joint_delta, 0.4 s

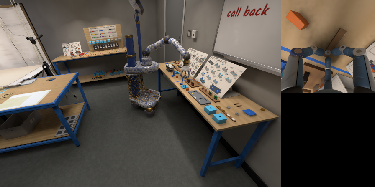R joints 11 57 -23 74 25 54 -64, 581 -238 733, 1 1 -100, 91 40 2, 22, tips 0 -19 132, 17 10 133, -16 9 132. Torso joints 430. Base. Camera 429 -1674 1392, -25 81 -53, 97 24 -9

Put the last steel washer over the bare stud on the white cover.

R503509503498502492498486t500508500i493496500m507497500 B500500500
